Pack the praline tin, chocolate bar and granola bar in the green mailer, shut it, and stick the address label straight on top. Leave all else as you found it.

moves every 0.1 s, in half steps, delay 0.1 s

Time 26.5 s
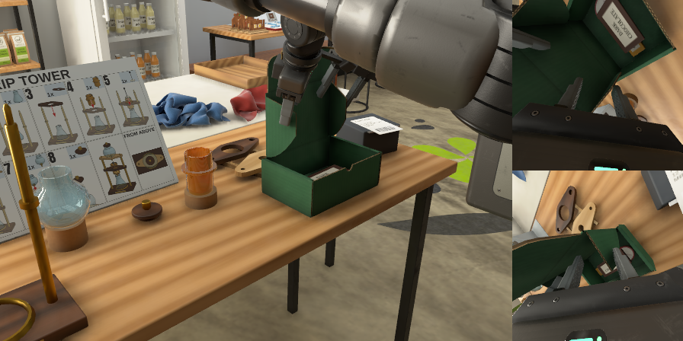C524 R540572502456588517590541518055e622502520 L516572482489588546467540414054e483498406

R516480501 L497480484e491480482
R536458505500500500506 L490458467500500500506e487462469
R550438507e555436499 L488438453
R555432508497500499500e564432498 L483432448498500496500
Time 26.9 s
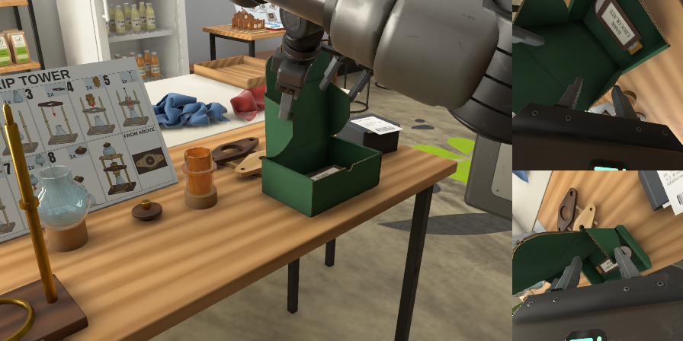C524 R543567503456588517590541518061e624499521 L515567478489588546467540415054e482494404

R546454515485502496500 L474454457495498485500
R531488523469506495500 L468488471490494471500
R520512532459508494500 L464512486488492461500
R515518535459508494505 L464516491487492460505
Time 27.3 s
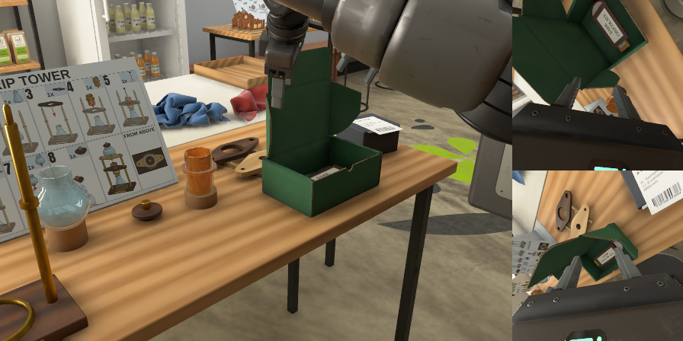C524 R552560506458591506591541510061e636492522 L510560470500591542475541412060e476490393

R513516531459506494500 L467514492487492460500
R511516526460506495503 L470512493487492460500
R504518527459508494500 L471518501487492460500
R498522528459508494500 L473522509488494461500
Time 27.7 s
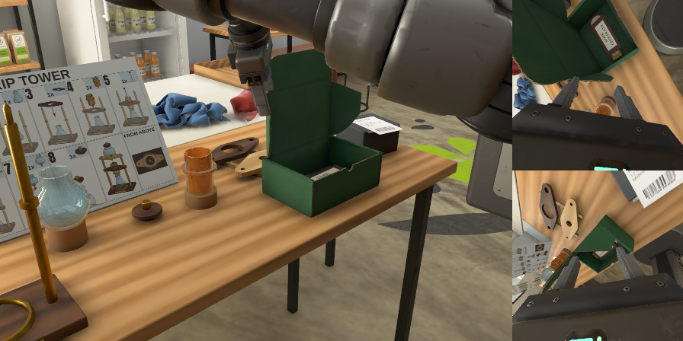C524 R554563512462591482592538495067e642499524 L503563469523591534491537408065e470498387

R490526525459508494500 L478526518488494461500
R486528520460508495500 L483526520488492461503
R479526512460508495500 L491526522488492461500
R476524510462508494500 L495526525488492461500
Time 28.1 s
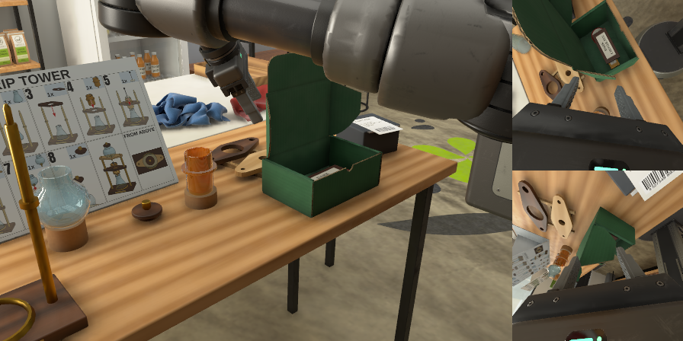C524 R552568517464584459593530480067e638505525 L499568472546584528505530405068e469506389

R474524506463508494500 L499524525489492463500
R475522503466506494500 L501522524489492468500
R480514501476504496500 L502514517494496479500
R488506499487502497500 L503508510496498488500
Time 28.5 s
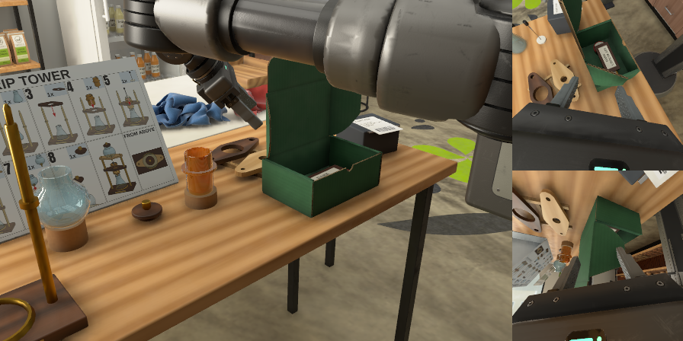C524 R547573518465573441593520469067e626511523 L499573477564573525516519403068e473512397

R497500499496502500500 L501502502
L502500499499500498500
hold
L500500500
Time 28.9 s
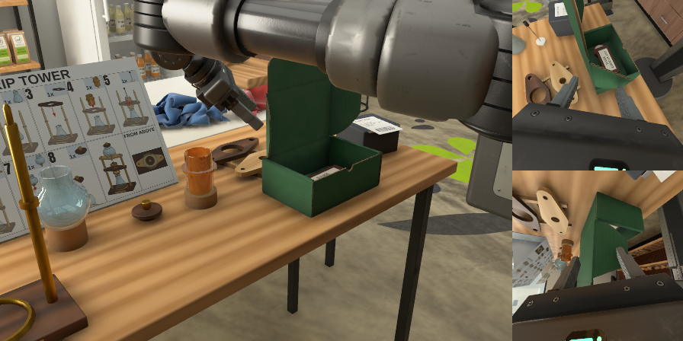C524 R546573518465570438593518468067e622512522 L499573478566571524516518403068e475514400

hold
R499500489 L508500498
R498500474500498500500 L524502495500498500500
R498500465500498500497 L535502494500498500496
